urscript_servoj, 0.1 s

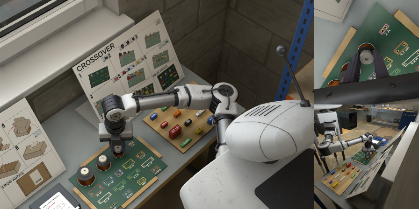R joints 46 88 -84 114 91 -96 103, 680 87 811, 0 0 -100, -57 -82 0, 26. Torso joints 520. Base. Camera -130 546 2180, 50 -39 -77, -61 -79 0
servoj([0.7962, 1.5421, -1.4628, 1.9965, 1.5874, -1.6829, 1.8007])
rq_move(195)
set_torso([0.520])
set_base([0.000, 0.000, 0.0000])

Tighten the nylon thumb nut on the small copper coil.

servoj([0.7943, 1.5306, -1.4532, 1.9951, 1.5819, -1.6969, 2.2974])
rq_move(215)
set_base([0.000, 0.000, 0.0001])
